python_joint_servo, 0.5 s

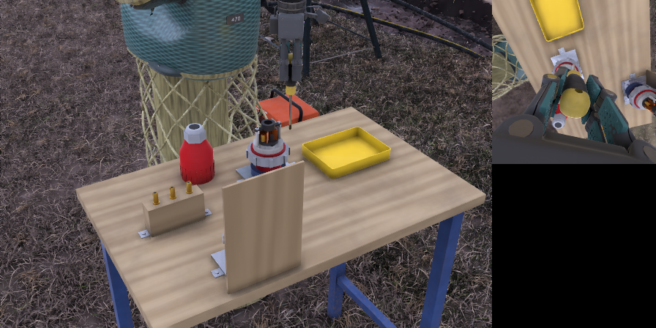R joints 121 43 69 113 -69 -82 14, 656 -131 311, 0 0 -100, 77 -64 0, 31. Torso joints 726. Base. Camera 1723 -943 913, -71 45 -54, 55 84 -2
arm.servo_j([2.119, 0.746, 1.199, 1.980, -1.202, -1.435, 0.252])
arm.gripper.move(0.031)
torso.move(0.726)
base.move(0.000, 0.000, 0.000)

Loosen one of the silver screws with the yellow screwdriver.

arm.servo_j([2.239, 0.752, 1.113, 2.047, -1.122, -1.401, 1.156])
arm.gripper.move(0.022)
